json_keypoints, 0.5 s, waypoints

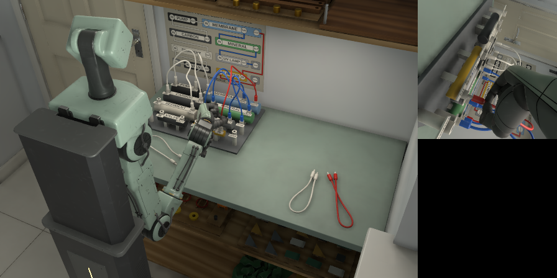R 650 -25 129, 86 -40 -33, 43 90 3, 0, tips 23 46 129, 25 63 131, 8 54 75, -14 52 67. Base. Camera -666 -654 1249, 67 36 -65, 44 -90 -4
{"arm": {"points": [547.0, 23.0, 168.6, 645.3, -33.8, 128.7, 654.0, -15.8, 129.3], "thumb": [23.0, 45.9, 128.6], "index": [25.1, 62.5, 130.7], "middle": [7.9, 54.4, 75.1], "ring": [-14.1, 52.2, 66.9]}, "base": [0.0, 0.0, 0.000]}

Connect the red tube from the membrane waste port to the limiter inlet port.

{"arm": {"points": [534.0, 21.3, 160.4, 635.1, -35.4, 128.0, 643.9, -17.6, 130.3], "thumb": [26.0, 69.3, 114.1], "index": [30.2, 41.0, 115.2], "middle": [7.9, 54.4, 74.8], "ring": [-14.1, 52.2, 67.0]}}
